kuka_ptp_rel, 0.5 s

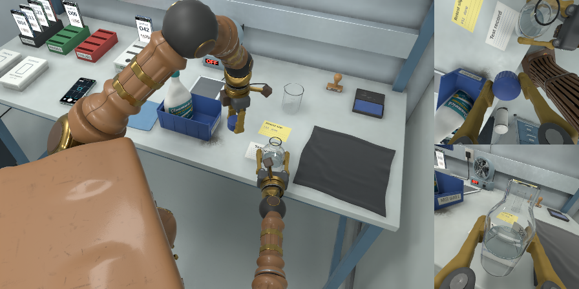R joints 46 -10 110 53 -55 -1 93, 540 265 75, 50 86 -13, 87 -50 0, 69. L joints 138 -8 -28 106 38 -42 130, 448 350 184, 1 1 -100, -7 -100 -1, 44. Torso joints 463. Camera 122 -289 892, 25 61 -75, 92 -39 0

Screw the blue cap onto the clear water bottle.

R: PTP_REL {A1 0.06, A2 0.11, A3 -0.23, A4 0.22, A5 0.05, A6 0.19, A7 0.14}
R: GRIP(59.4)
L: PTP_REL {A1 -4.76, A2 -5.72, A3 3.97, A4 -15.89, A5 -2.54, A6 -9.22, A7 3.56}
L: GRIP(34.7)
